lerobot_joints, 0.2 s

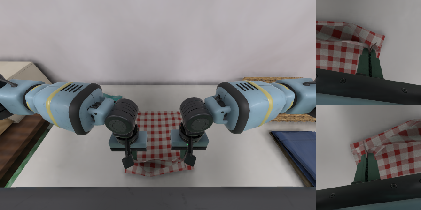R joints 118 31 -105 127 94 -77 94, 318 -98 101, -21 0 -98, 0 100 0, 2. L joints 117 30 -104 127 94 -78 95, 314 92 100, -21 1 -98, 0 100 1, 2. Torso joints 403. Base. Head 0 50. Camera 192 0 544, 64 0 -77, 0 -100 0
{"right_j1.pos": 117.7, "right_j2.pos": 31.2, "right_j3.pos": -104.7, "right_j4.pos": 126.6, "right_j5.pos": 94.0, "right_j6.pos": -77.2, "right_j7.pos": 93.7, "right_grip.pos": 2, "left_j1.pos": 116.8, "left_j2.pos": 29.8, "left_j3.pos": -103.8, "left_j4.pos": 126.6, "left_j5.pos": 93.5, "left_j6.pos": -78.1, "left_j7.pos": 95.2, "left_grip.pos": 2, "t1.pos": 403.3, "forward.pos": 0.0, "left.pos": 0.0, "turn_left.pos": 0.0, "pan.pos": -0.1, "tilt.pos": 49.9}

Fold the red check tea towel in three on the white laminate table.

{"right_j1.pos": 116.6, "right_j2.pos": 30.9, "right_j3.pos": -104.3, "right_j4.pos": 122.8, "right_j5.pos": 97.0, "right_j6.pos": -77.7, "right_j7.pos": 89.7, "right_grip.pos": 2, "left_j1.pos": 115.7, "left_j2.pos": 29.8, "left_j3.pos": -103.5, "left_j4.pos": 122.9, "left_j5.pos": 96.4, "left_j6.pos": -78.5, "left_j7.pos": 91.0, "left_grip.pos": 0, "t1.pos": 403.3, "forward.pos": 0.2, "left.pos": 0.1, "turn_left.pos": 0.0, "pan.pos": -0.1, "tilt.pos": 50.0}
